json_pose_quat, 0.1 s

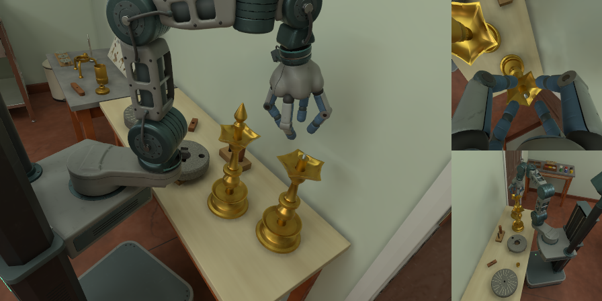R 338 -402 366, 20 -18 -96, 8 -98 20, 49, tips 0 -34 157, 34 0 157, 0 34 157, -33 0 157. Base. Camera -230 -562 698, 68 41 -61, 58 -81 10
{"arm": {"position": [0.338, -0.402, 0.366], "rotation": [0.098, 0.989, 0.052, 0.097], "gripper": 0.049, "thumb": [0.000, -0.034, 0.157], "index": [0.034, 0.000, 0.157], "middle": [0.000, 0.034, 0.157], "ring": [-0.033, 0.000, 0.157]}, "base": [0.000, 0.000, 0.000]}

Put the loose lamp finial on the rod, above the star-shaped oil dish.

{"arm": {"position": [0.359, -0.355, 0.387], "rotation": [0.099, 0.983, 0.110, 0.110], "index": [0.033, 0.000, 0.157]}}
